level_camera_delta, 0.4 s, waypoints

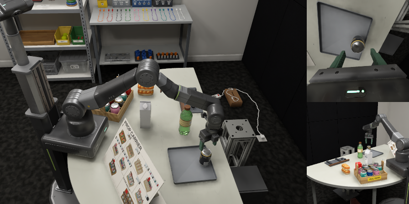R 303 1029 852, 0 100 0, 90 0 44, 74. Base. Camera 1184, 1 65 76, 100 -2 0

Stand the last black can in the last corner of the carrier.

R500560499 B500500500
